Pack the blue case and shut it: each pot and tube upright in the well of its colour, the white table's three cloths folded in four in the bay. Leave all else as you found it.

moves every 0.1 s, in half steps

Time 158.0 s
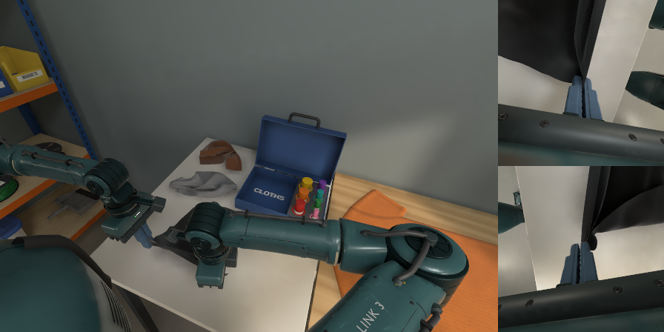C540 R493636316504600509508491599002e562570291 L447638334519598492463500407002e363585355

R487530469485506507500e498512501 L488528471
R490526475487504506500e500514500 L490524475
R493516482493504504500e502510499 L493518482
R495510488494502502500e500506500 L495512488
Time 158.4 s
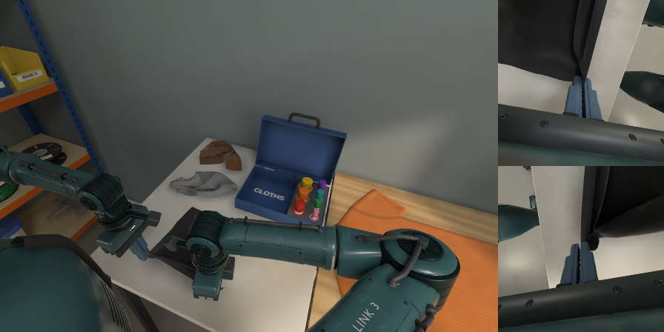C540 R491641311500600501512499599002e562573291 L445642329519598492463500407002e362588353

Re500504500
hold
hold
L500502500501500502500
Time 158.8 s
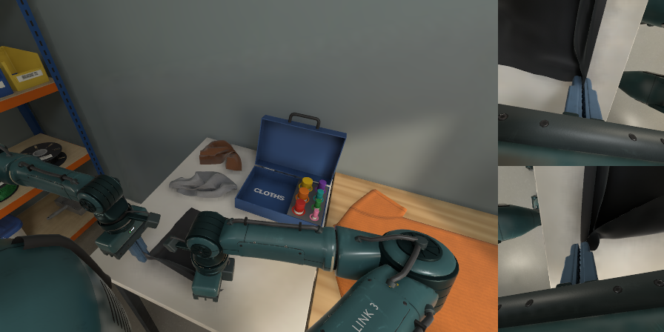C540 R491641311500600500511500599002e562574291 L445643329519598492463500407002e362588353

L499504498
L499506496503500503500
L498508494502500506500
L498510491504500507500
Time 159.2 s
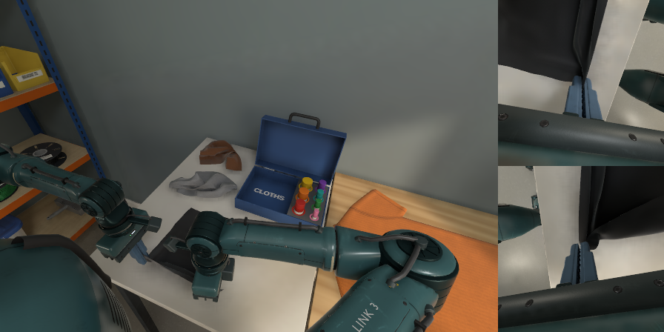C540 R491641311500600500511500599002e562574291 L444644328516599494463500407002e364589354

L499512493505500509500
L499512493504500507500
L499510493502500506500
L498508494502500506500
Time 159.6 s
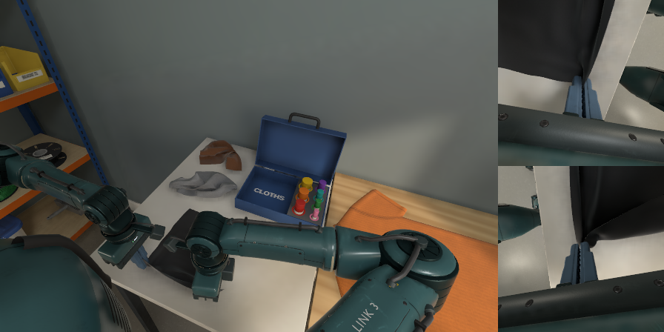C540 R491641311500600500511500599002e562574291 L444646326511599496463501407002e368590355

L499506496
hold
L500500500
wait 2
L500500500500500500514
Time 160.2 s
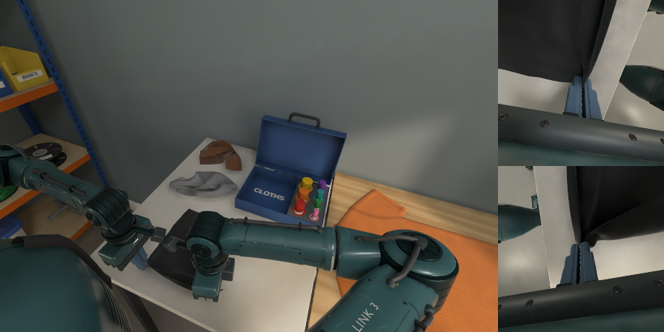C540 R491641311500600500511500599002e562574291 L444647326510599497463501407002e369591355

L500500500500500500512
hold
hold
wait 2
L498500494500500500512
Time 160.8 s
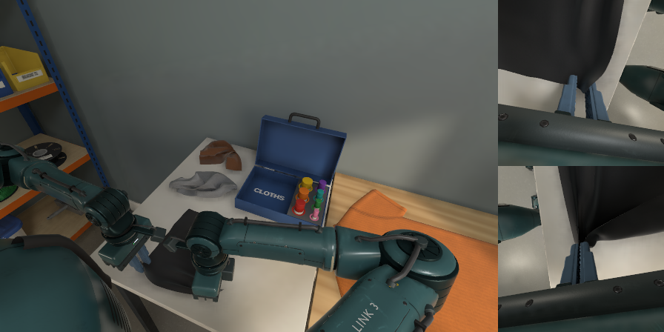C540 R491641311500600500511500599002e562574291 L444647326510599497463501407014e369591355

L494500487
L491496476
L488488471
L492470478
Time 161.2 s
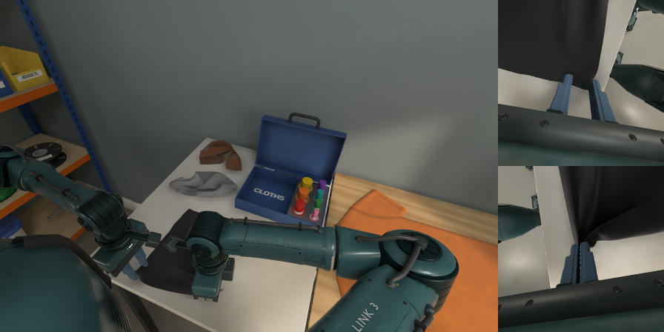C540 R491641311500600500511500599002e562574291 L442646322510599497463500407026e369591355

L498454491
L512452505
L527462517500502503500
L537478526501504504500
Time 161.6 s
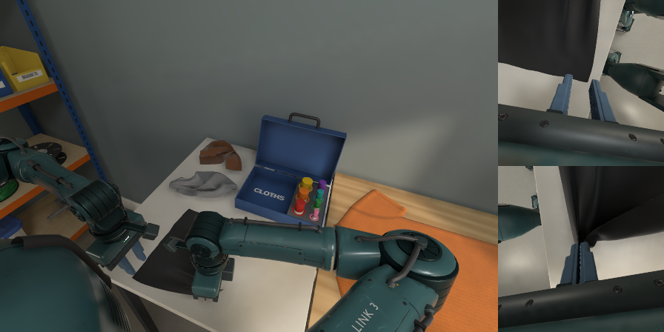C540 R491641311500600500511500599002e562574291 L444637321510599497463501407026e373587357

L542490532
L544496534501504502500
L545498533501504502500
L547498534503504503500e542488510
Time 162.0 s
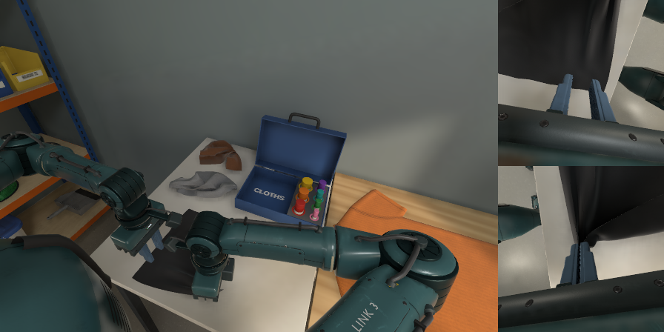C540 R491641311500600500511500599002e562574291 L454635329507600497460500408026e381586359

L547498534503504503500
L545498533500504503500
L544498534500504503500
L545498535
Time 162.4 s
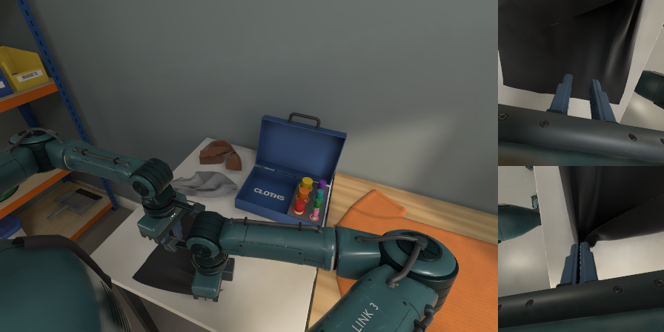C540 R491641311500600500511500599002e562574291 L462635336505600498458500409026e390584361

L547500534503502503500
L545500533503504503500
L545498533501504502500
L544498534501504502500
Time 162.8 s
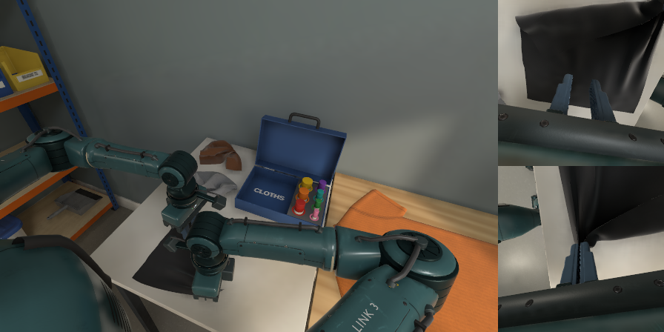C540 R491641311500600500511500599002e562574291 L474635344502600498455500411026e399583361

L545498533503504503500
L545500533503504503500
L542506532501504502500
L530518524
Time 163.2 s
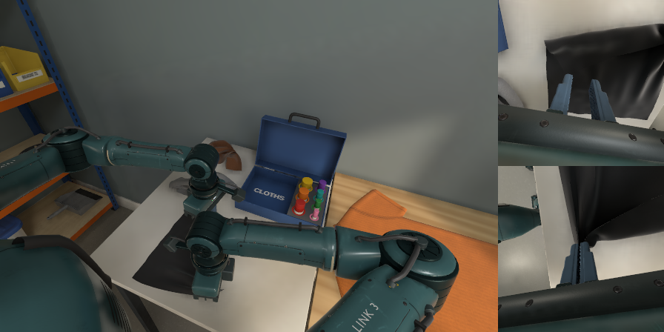C540 R491641311500600500511500599002e562574291 L483635351500600499452499412026e409582359

L516530513
L507528505
L501518502
L500508500
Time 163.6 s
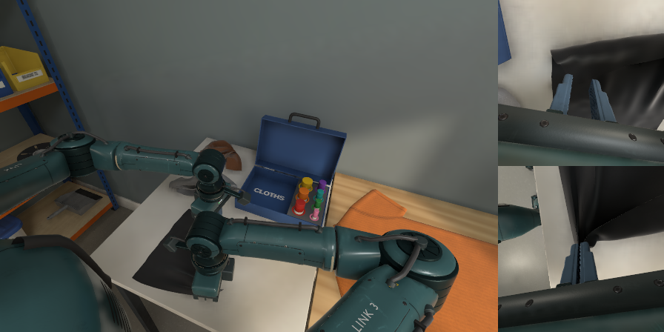C540 R491641311500600500511500599002e562574291 L485640353500600500452500412026e411584358

hold
hold
hold
L501502502500502500500
L501506502501504502500
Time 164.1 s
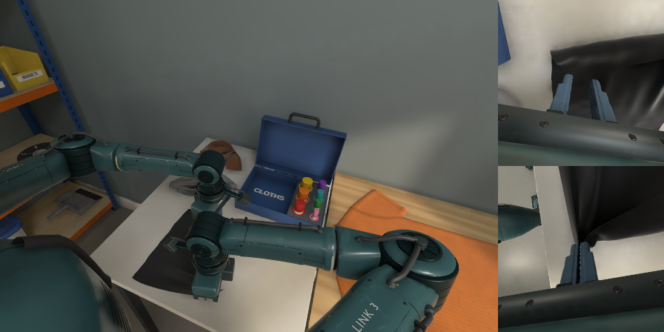C540 R491641311500600500511500599002e562574291 L486641353500600500451500413026e411584358

L501514502501508502500
L504518502500510500500
L504520502500512500500
L503518503500512500500
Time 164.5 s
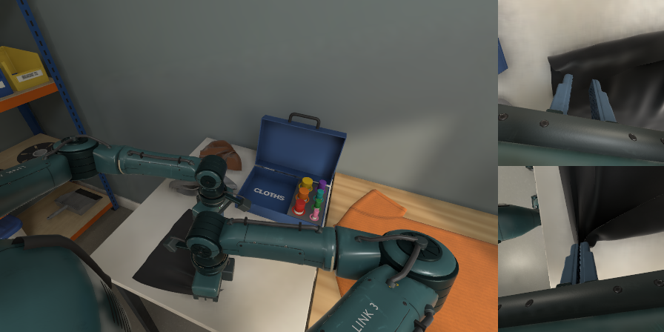C540 R491641311500600500511500599002e562574291 L486645354499600500445500417026e412586358

L501514502500508500500
L501508502500506500500
L503504500
hold
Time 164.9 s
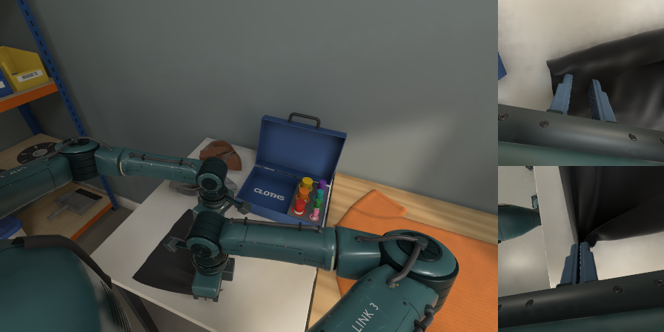C540 R491641311500600500511500599002e562574291 L487647354499600500442500419026e412587358

L500500500
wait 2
L500502500
hold
L500504500
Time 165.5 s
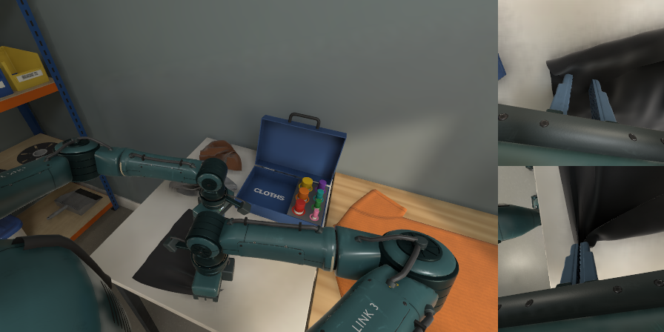C540 R491641311500600500511500599002e562574291 L486647354500600500442500419026e412587358

hold
L500502500
L500502500
L500504500
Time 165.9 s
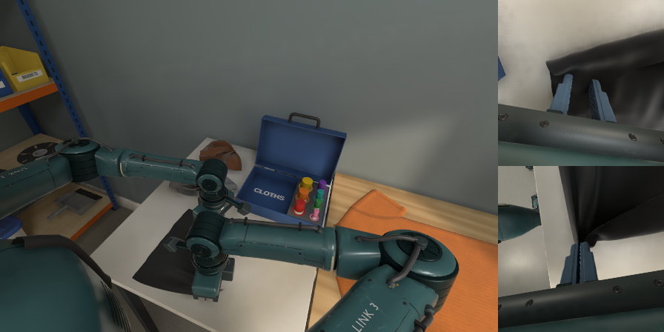C540 R491641311500600500511500599002e562574291 L486647354500600500442500419026e412587357

L500504500
hold
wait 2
L500500500500500500495
hold
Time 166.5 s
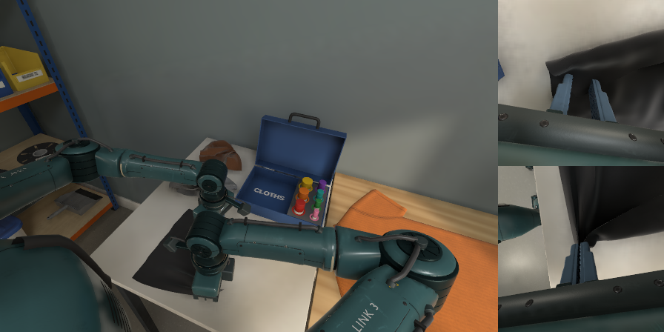C540 R491641311500600500511500599002e562574291 L486648354500600500442500419026e412587357

hold
L500500500500500500495
hold
L500500500500500500495
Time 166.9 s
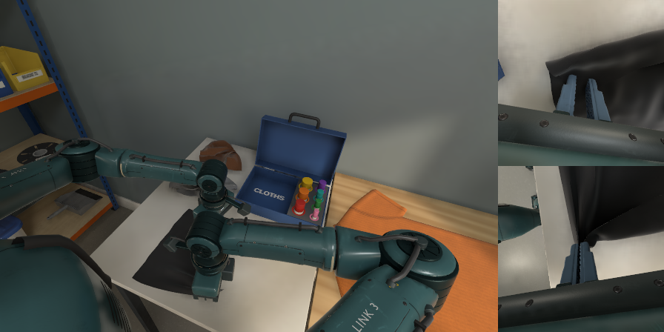C540 R491641311500600500511500599002e562574291 L486648354500600500442500419016e412587357

hold
L500500500500500500497
hold
L500500500500500500497
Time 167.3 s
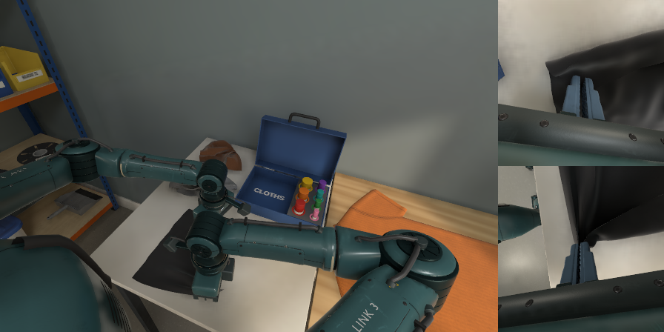C540 R491641311500600500511500599002e562574291 L486648354500600500442500419006e412587357

hold
L500502500
L500504500
hold
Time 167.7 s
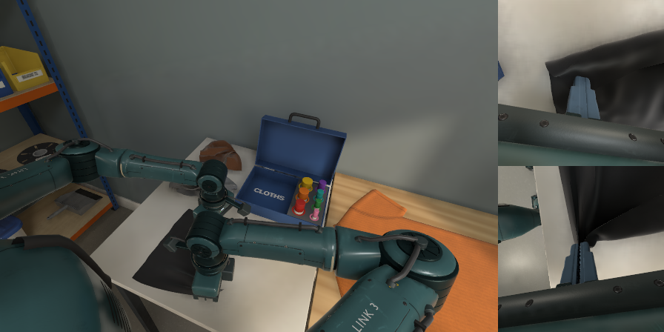C540 R491641311500600500511500599002e562574291 L486648354500600500442500419000e412587357

L500504500
hold
L500504500
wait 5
L499498498
